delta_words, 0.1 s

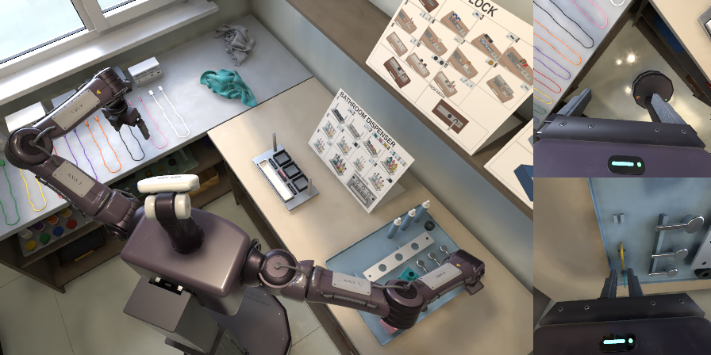R 584 1340 377, 29 94 17, -50 0 86, 18. L -539 1037 832, 0 100 0, 94 0 -35, 110. Base. Camera 2190, -5 86 52, 100 6 0

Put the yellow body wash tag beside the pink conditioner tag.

R left 1 up 1 away 1 L right 0 tipaway 0
